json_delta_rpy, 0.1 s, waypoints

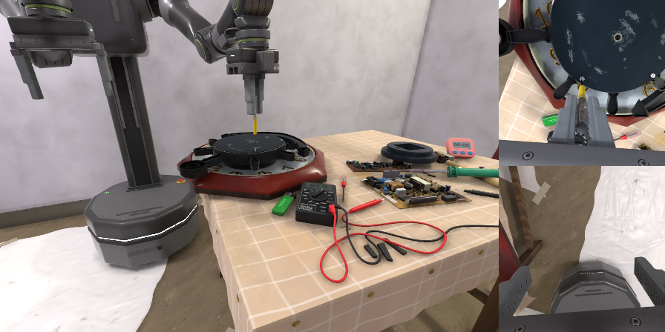R 599 26 782, 0 0 -100, 0 -100 0, 110. L 660 382 730, 0 0 -100, -39 92 0, 10. Camera 1150 207 795, -89 28 -36, 32 95 -3

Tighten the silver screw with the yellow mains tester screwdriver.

{"right": {"position": {"x": -0.4, "y": 0.0, "z": 0.2}, "rotation": {"roll": 0.0, "pitch": -0.1, "yaw": 0.0}}, "left": {"position": {"x": -0.2, "y": -0.1, "z": 0.5}, "rotation": {"roll": 0.0, "pitch": 0.0, "yaw": -0.1}, "grip": 0.01}}
